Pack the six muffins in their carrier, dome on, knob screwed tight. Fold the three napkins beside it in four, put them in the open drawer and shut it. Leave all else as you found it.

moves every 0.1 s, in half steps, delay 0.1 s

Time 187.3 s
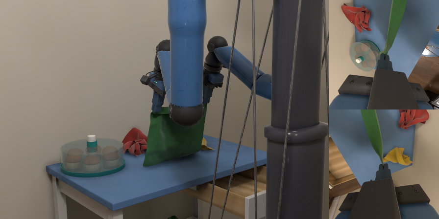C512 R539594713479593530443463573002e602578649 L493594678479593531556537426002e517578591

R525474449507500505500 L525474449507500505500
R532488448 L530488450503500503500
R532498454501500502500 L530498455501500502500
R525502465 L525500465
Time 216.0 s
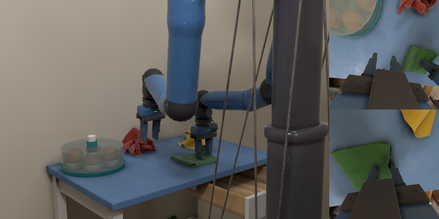C512 R537652711499600499584501554036e593576657 L485624685490599514583500556039e513576601

hold
R506506500500500497497
hold
R503508500500500497497
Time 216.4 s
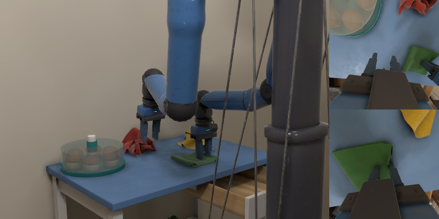C512 R537652711499600500584501554031e594576657 L485624685490599514583500556039e513576601

hold
R503508500500500500497
hold
R503508500500500497497
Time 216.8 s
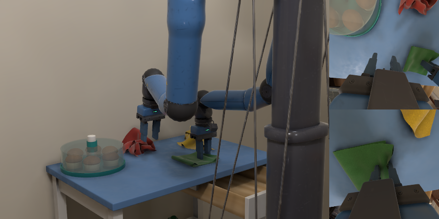C512 R537652711499600500584501554026e594576657 L485624685490599514583500556039e513576601

hold
R504508499500500497497
hold
R503508500500500500497
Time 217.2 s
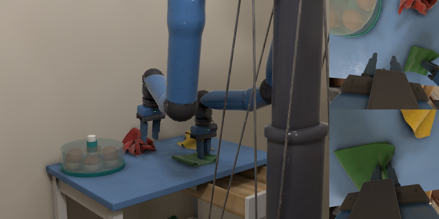C512 R537652711499600500584501554021e593576657 L485624685490599514583500556039e513576601

hold
R506508500500500497497
hold
R503508500500500497497
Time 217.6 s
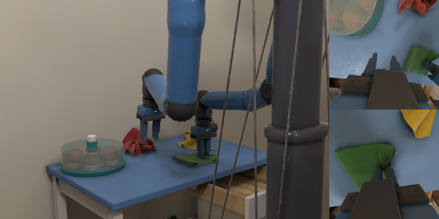C512 R537652711499600500584501554016e594576657 L485624685490599514583500556039e513576601

hold
R504508499500500500497
hold
R504508499499502498497
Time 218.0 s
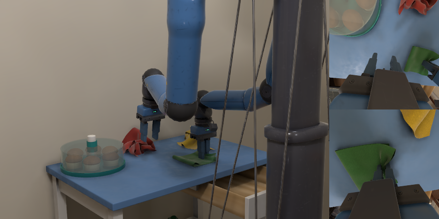C512 R537652711499600500584501554012e594576657 L485624685490599514583500556039e513576601

hold
R504508499500500497497
hold
hold
